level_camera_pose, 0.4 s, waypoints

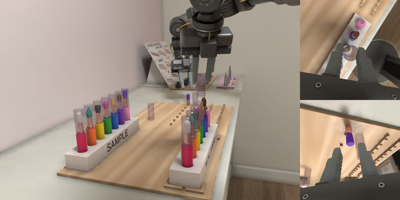R 155 226 1161, 8 88 -47, 98 1 18, 28. L 126 105 664, 0 91 42, 100 0 0, 23. Base. Camera 315, -1 24 97, 100 4 0
R539556540508588453598501518028 L531526416500591542600500500023 B500500500

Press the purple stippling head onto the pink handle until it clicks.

R539560541508588454599500517028 L531526416500591542600500500020
